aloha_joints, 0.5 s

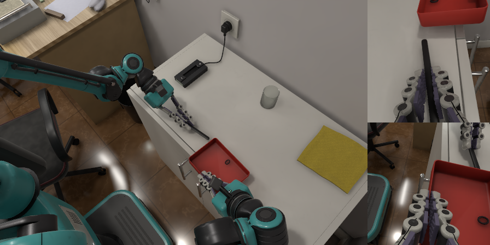R joints 26 35 142 48 107 75, 496 -203 62, 4 77 -64, 100 -6 -1, 1. L joints 0 41 145 52 82 97, 587 -25 37, 14 -78 -61, -98 -18 1, 10. Torso joints 50. Camera 364 -372 775, 25 42 -87, 74 -66 -10
[-0.005, 0.718, 2.534, 0.912, 1.429, 1.686, 0.08, 0.453, 0.610, 2.482, 0.837, 1.873, 1.315, 0.01, 0.050]

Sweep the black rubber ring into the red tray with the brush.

[-0.002, 0.755, 2.568, 0.908, 1.431, 1.684, 0.00, 0.450, 0.803, 2.375, 0.851, 1.821, 1.352, 0.00, 0.050]
